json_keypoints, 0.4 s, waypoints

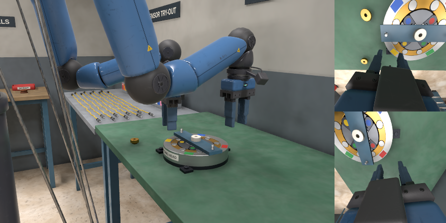R 503 -176 980, 0 0 -100, 100 6 0, 44. L 379 -11 951, 1 -1 -100, -28 -96 0, 44. Base. Camera -86 -719 1188, 53 82 -23, 84 -54 0
{"right": {"points": [502.7, -175.6, 1100.3, 471.0, -178.0, 980.2, 534.8, -174.0, 980.3]}, "left": {"points": [378.1, -9.9, 1070.6, 369.8, -41.3, 950.8, 387.7, 20.1, 950.5]}, "base": [0.0, 0.0, 0.000]}

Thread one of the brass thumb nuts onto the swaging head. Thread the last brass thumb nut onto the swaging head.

{"right": {"points": [518.2, -58.8, 1084.0, 486.3, -61.1, 964.0, 550.1, -57.0, 963.9]}, "left": {"points": [328.3, 83.3, 1051.1, 341.3, 54.6, 930.9, 315.2, 113.0, 931.2]}, "base": [-0.1, 0.1, 0.000]}
